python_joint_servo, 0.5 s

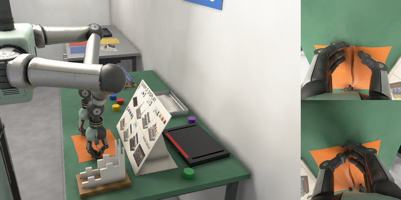R joints 91 27 -124 122 -60 -13 1, 343 -130 838, -6 0 -100, -100 1 6, 0, tips 0 -12 143, 23 0 146, 0 5 147, -23 0 145. L joints 92 14 -126 122 -58 -15 12, 335 70 838, 0 0 -100, 100 0 0, 32, tips 0 27 145, 23 -21 147, 0 -23 147, -23 -21 147. Torso joints 788. Base. Camera 265 -1223 1617, 27 86 -43, 96 -29 1
right.servo_j([1.581, 0.478, -2.168, 2.137, -1.051, -0.235, 0.014])
right.gripper.move(0.000)
right.move_thumb(0.000, -0.012, 0.143)
right.move_index(0.023, 0.000, 0.146)
right.move_middle(0.000, 0.005, 0.147)
right.move_ring(-0.023, 0.000, 0.145)
left.servo_j([1.610, 0.247, -2.193, 2.123, -1.013, -0.270, 0.211])
left.gripper.move(0.032)
left.move_thumb(0.000, 0.027, 0.145)
left.move_index(0.023, -0.021, 0.147)
left.move_middle(0.000, -0.023, 0.147)
left.move_ring(-0.023, -0.021, 0.147)
torso.move(0.788)
base.move(0.000, 0.000, 0.000)

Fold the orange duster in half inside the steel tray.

right.servo_j([1.577, 0.478, -2.171, 2.131, -1.048, -0.239, 0.009])
right.gripper.move(0.001)
right.move_thumb(0.000, -0.009, 0.142)
right.move_index(0.023, 0.001, 0.146)
right.move_middle(0.000, -0.001, 0.145)
left.servo_j([1.606, 0.262, -2.193, 2.092, -0.998, -0.243, 0.167])
left.gripper.move(0.007)
left.move_thumb(0.000, 0.009, 0.141)
left.move_index(0.023, -0.010, 0.145)
left.move_middle(0.000, -0.011, 0.145)
left.move_ring(-0.023, -0.009, 0.145)
